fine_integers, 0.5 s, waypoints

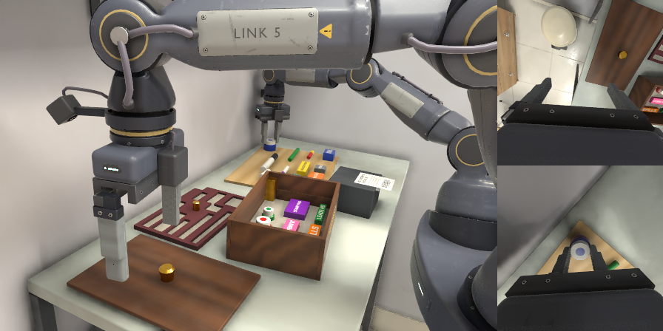R 600 -518 45, 1 0 -100, -76 -65 -1, 37. L 562 378 177, 0 0 -100, 0 -100 0, 110. Base. Camera 361 717 416, 23 -91 -35, -96 -26 5
60037,-51799,4470,-28453,13194,-63,3743,56204,37753,17715,31416,-12,-18,11000,0,0,0

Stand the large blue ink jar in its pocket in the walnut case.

60009,-51683,6936,-28506,13218,-30,3439,56247,37819,17713,31409,-13,-9,11000,-18,11,3
